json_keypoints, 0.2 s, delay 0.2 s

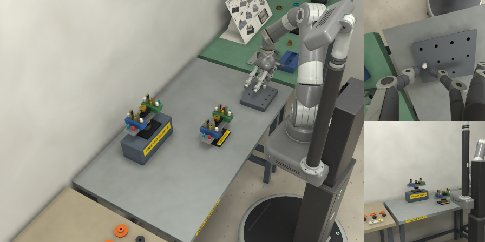R 452 -354 83, 0 0 -100, 14 99 0, 22, tips 0 -24 176, 30 123 158, 0 22 178, -30 125 157. Base. Camera -394 1237 1494, 49 -53 -69, -77 -64 -6
{"arm": {"points": [452.8, -354.7, 202.5, 449.5, -375.5, 82.5, 455.3, -333.4, 82.5], "thumb": [0.0, -24.1, 175.9], "index": [30.3, 123.3, 158.3], "middle": [0.0, 21.7, 177.9], "ring": [-30.3, 124.8, 156.9]}, "base": [0.0, 0.0, 0.000]}

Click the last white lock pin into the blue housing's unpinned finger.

{"arm": {"points": [452.9, -354.8, 177.9, 450.1, -371.8, 57.8, 454.8, -337.3, 57.9], "thumb": [0.0, -19.6, 175.9], "index": [30.3, 124.5, 157.3], "middle": [0.0, 17.2, 177.9], "ring": [-30.3, 124.6, 156.9]}}
